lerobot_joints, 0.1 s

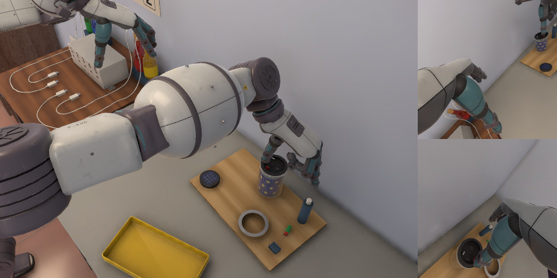R joints -32 140 57 69 75 -74 87, 964 -447 155, 0 1 -100, 56 -83 -1, 73, tips 21 -6 154, 21 119 156, 8 55 92. L joints 116 23 -55 116 53 -115 70, 693 -26 275, 0 0 -100, -100 0 0, 119, tips 21 14 152, 30 -130 154, 6 -130 154. Torso joints 280. Camera 588 -840 809, 26 62 -74, 92 -39 0
{"right_j1.pos": -32.4, "right_j2.pos": 139.8, "right_j3.pos": 57.0, "right_j4.pos": 69.0, "right_j5.pos": 75.1, "right_j6.pos": -73.7, "right_j7.pos": 86.7, "right_grip.pos": 61, "right_thumb_x.pos": 21.4, "right_thumb_y.pos": -6.1, "right_thumb_z.pos": 153.6, "right_index_x.pos": 21.4, "right_index_y.pos": 119.2, "right_index_z.pos": 155.8, "right_middle_x.pos": 8.1, "right_middle_y.pos": 54.7, "right_middle_z.pos": 92.1, "left_j1.pos": 115.7, "left_j2.pos": 22.9, "left_j3.pos": -55.5, "left_j4.pos": 115.6, "left_j5.pos": 52.7, "left_j6.pos": -115.2, "left_j7.pos": 70.4, "left_grip.pos": 100, "left_thumb_x.pos": 21.4, "left_thumb_y.pos": 13.5, "left_thumb_z.pos": 151.9, "left_index_x.pos": 29.9, "left_index_y.pos": -129.6, "left_index_z.pos": 153.6, "left_middle_x.pos": 5.8, "left_middle_y.pos": -130.1, "left_middle_z.pos": 154.5, "t1.pos": 279.5}

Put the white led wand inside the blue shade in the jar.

{"right_j1.pos": -32.7, "right_j2.pos": 139.5, "right_j3.pos": 56.8, "right_j4.pos": 68.1, "right_j5.pos": 75.1, "right_j6.pos": -72.9, "right_j7.pos": 85.8, "right_grip.pos": 58, "right_thumb_x.pos": 21.5, "right_thumb_y.pos": -1.7, "right_thumb_z.pos": 153.6, "right_index_x.pos": 21.4, "right_index_y.pos": 117.7, "right_index_z.pos": 154.7, "right_middle_x.pos": 9.1, "right_middle_y.pos": 54.7, "right_middle_z.pos": 93.1, "left_j1.pos": 115.7, "left_j2.pos": 22.9, "left_j3.pos": -55.5, "left_j4.pos": 115.6, "left_j5.pos": 52.7, "left_j6.pos": -115.2, "left_j7.pos": 70.4, "left_grip.pos": 100, "left_thumb_x.pos": 21.4, "left_thumb_y.pos": 13.5, "left_thumb_z.pos": 151.9, "left_index_x.pos": 29.9, "left_index_y.pos": -129.6, "left_index_z.pos": 153.6, "left_middle_x.pos": 5.8, "left_middle_y.pos": -130.1, "left_middle_z.pos": 154.5, "t1.pos": 279.5}
